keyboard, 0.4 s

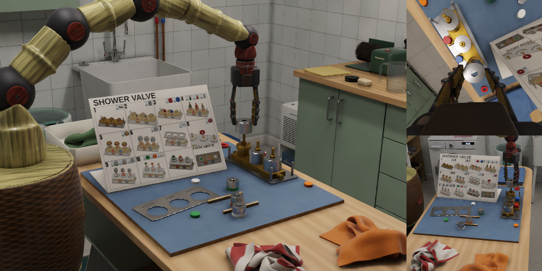R 144 584 1893, 1 100 0, -100 1 -10, 56. Base. Camera 755, 0 32 95, 100 -1 0

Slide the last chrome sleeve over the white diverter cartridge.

> f8 x10
